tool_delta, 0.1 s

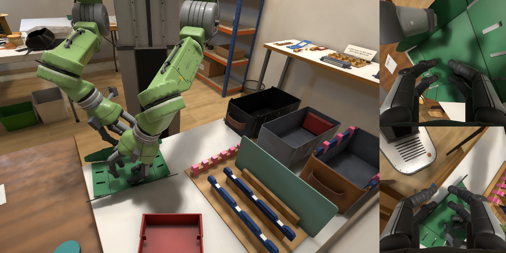R -164 407 463, 45 88 13, 88 -42 -22, 20, tips 18 -18 147, 18 18 147, -18 18 147, -18 -21 147. L -150 431 356, -42 91 4, 90 42 -9, 19, tips 18 17 146, 18 -18 147, -18 -18 146, -18 18 147. Base. Camera 455, 3 60 80, 100 -5 0

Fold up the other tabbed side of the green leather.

R488510497500500500501i500501500m500500500r500506498 L503504507500500500514t499514504i500500500m500500500r500505501 B500500500
